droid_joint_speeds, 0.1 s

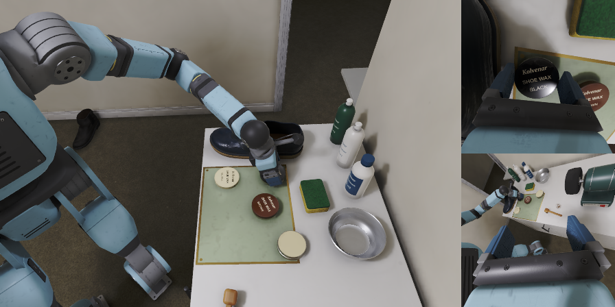R joints 50 20 -30 110 -99 79 4, 561 -52 422, 13 88 -46, 89 -31 -34, 94. L joints -26 50 14 112 -145 77 54, 391 609 33, 24 24 -94, 69 -72 -1, 78. Torso joints 405. Camera 718 160 781, -49 42 -77, 70 71 -6

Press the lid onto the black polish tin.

[0.00, 0.00, 0.00, 0.00, 0.00, 0.00, 0.00, 0.00, 0.00, 0.01, 0.01, 0.01, 0.01, 0.02, 0.00, 0.30, -0.002]
